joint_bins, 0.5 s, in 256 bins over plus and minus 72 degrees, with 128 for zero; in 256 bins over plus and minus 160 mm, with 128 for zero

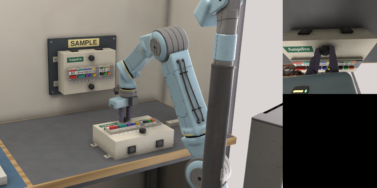R joints -9 20 -28 106 -7 67 143, 501 -103 85, 0 0 -100, -10 -100 0, 23. Torso joints 393. Base. Camera -511 980 621, 63 -72 -28, -75 -66 4

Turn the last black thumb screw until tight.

129 128 129 128 128 128 125 136 128 128 128 128
